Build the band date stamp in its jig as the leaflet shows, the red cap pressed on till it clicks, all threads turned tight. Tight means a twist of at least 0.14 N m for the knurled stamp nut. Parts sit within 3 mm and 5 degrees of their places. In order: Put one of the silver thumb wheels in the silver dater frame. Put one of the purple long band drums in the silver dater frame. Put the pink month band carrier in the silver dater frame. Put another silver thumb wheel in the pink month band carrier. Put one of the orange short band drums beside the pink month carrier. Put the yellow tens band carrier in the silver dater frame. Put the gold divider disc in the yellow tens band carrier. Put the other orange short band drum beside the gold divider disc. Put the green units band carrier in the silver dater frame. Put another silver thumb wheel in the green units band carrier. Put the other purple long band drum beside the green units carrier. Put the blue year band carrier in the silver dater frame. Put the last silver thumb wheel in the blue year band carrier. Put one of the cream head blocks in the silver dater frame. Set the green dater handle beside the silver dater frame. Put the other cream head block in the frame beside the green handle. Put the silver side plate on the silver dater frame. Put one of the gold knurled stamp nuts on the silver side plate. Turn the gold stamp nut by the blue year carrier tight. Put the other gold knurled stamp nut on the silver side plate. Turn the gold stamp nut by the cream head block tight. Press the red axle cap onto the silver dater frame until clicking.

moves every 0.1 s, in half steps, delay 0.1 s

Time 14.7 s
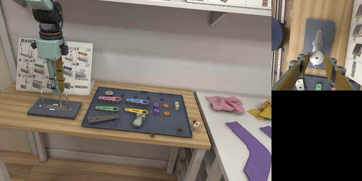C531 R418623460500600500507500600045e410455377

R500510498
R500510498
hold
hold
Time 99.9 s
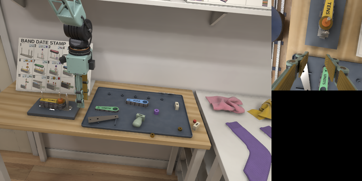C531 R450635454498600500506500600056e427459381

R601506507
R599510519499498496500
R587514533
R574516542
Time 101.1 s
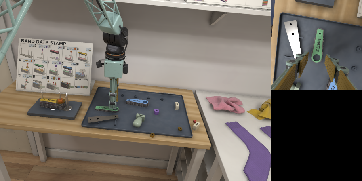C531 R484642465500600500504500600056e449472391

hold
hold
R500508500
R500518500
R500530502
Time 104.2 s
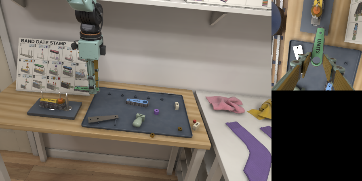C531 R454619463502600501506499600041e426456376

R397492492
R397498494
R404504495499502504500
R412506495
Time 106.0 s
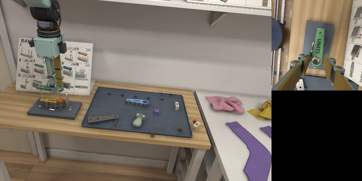C531 R416621460500600500507500600041e409454375

R500510498500502500500
R500508498
R500506500
R500508500
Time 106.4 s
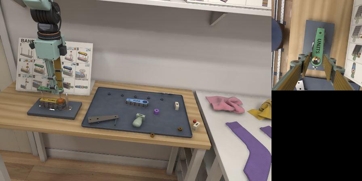C531 R416623460500600500508500600041e410455377

R500508500
R500506500
R500504500
hold
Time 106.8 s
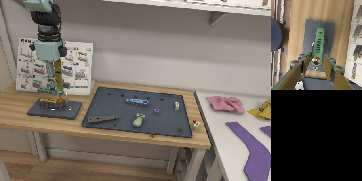C531 R416625460500600500508500600041e410455377

hold
R500506500
R500514500
R500528502
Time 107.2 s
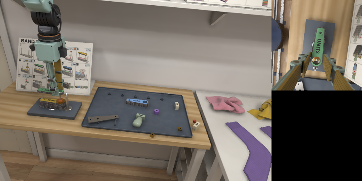C531 R416626460500600500508500600041e410456378

R500536500
R500540500
R500534500
R500524500
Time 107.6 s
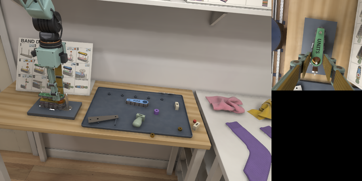C531 R416632460500600500508500600041e410459383

R500516500
hold
hold
hold
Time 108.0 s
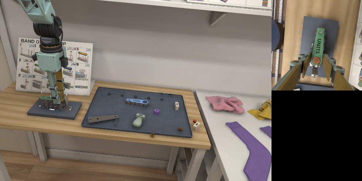C531 R416636460500600500508500600041e410460385

R500500500500500500510
R500500500500500500508
hold
hold
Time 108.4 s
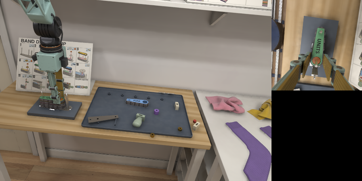C531 R416636460500600500508500600049e410460385

hold
hold
R500494500
R500482500
R510474498500498500500
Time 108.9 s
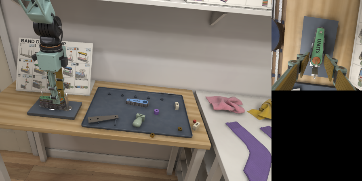C531 R416634460500600500508500600049e410459384

R528476497500496500500
R554480495500492500500
R582482492500486500500
R600484491500482500500
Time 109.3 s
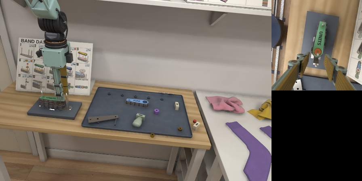C531 R424630459500600501503499600049e413457381

R608486489500480498500
R610488489500478498500
R612490491500474498500
R614494492499472496500
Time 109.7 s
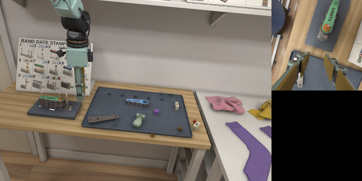C531 R451627456498600501484499599049e428457377

R613494496501472496500
R612496503501470496500
R613502507501468494500
R610506513501468494500
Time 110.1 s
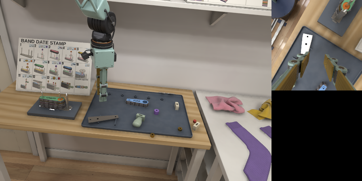C531 R475626456498600502462498592049e441460377

R609508520501466494500
R610512523501466494500
R609516530501466496500
R607520534501466496500
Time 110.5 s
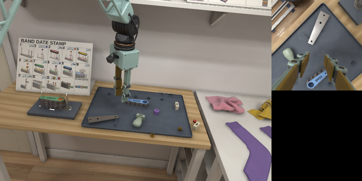C531 R496628460499600502442498581049e451465380

R604522539503466493500
R603524541503466493500
R601526543503466493500
R600528548503466495500
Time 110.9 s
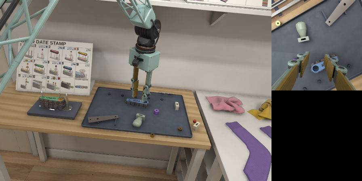C531 R522633470499600502421498561049e468480389

R598528548505466495500
R598528552505468495500
R595528554505470493500
R590526561505472493500
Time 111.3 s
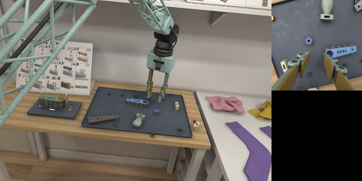C531 R540638479498600503409497542049e478491394

R587524568505472493500
R574520576503474495500
R551516584503478495500
R524508591505482493500
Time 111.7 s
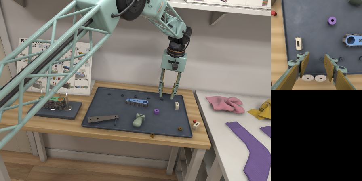C531 R558642496498600503402497520049e491517406

R498502594505482493500
R483498586505484495500
R479504577506490497500
R480508558504494497500
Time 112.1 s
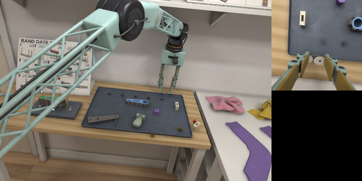C531 R557642511499600504400499510049e491529414

R487512539504496497500
R492510522
R496508511
R497504505502500500500
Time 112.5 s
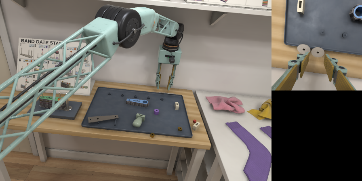C531 R555644518500600505400500507049e489537419

R498502502
hold
hold
hold
R500500500500500500464
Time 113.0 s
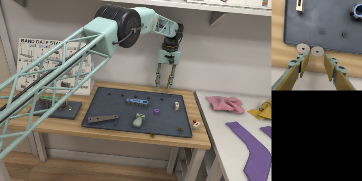C531 R555644519500600505400500507049e489536419

hold
hold
hold
hold
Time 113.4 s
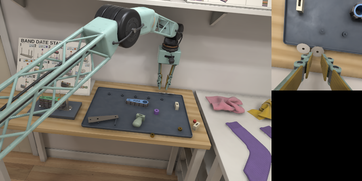C531 R555644519500600505400500507014e489536419

hold
R500504500
R500508500
R500510500
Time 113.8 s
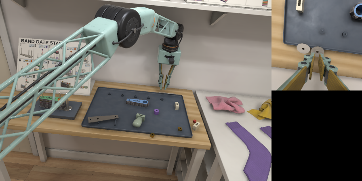C531 R555645519500600505400500507013e489536419

R500510500
R500512500
R500512500
R500510500
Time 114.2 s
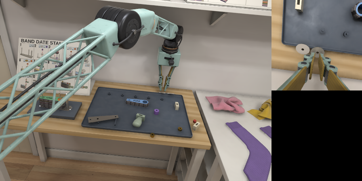C531 R555647519500600505400500507013e489538419

R500506500
R500506500
R500504500
R500504502
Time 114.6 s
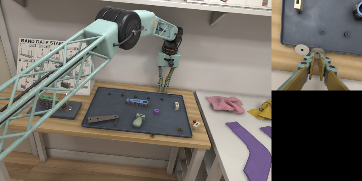C531 R555648519500600505400500507013e489538419

R500504502
R500506500
hold
hold
